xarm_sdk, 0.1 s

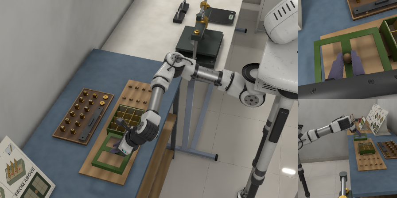R 703 423 100, 65 2 -76, 3 -100 0, 18. Camera 212 1261 1314, 27 -67 -70, -93 -38 0
arm.set_servo_cartesian([702.9, 422.7, 99.8, 180.0, -40.3, 1.6])
arm.set_gripper_position(142)

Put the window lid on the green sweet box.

arm.set_servo_cartesian([714.4, 375.3, 112.5, 179.9, -40.3, 2.1])
arm.set_gripper_position(0)
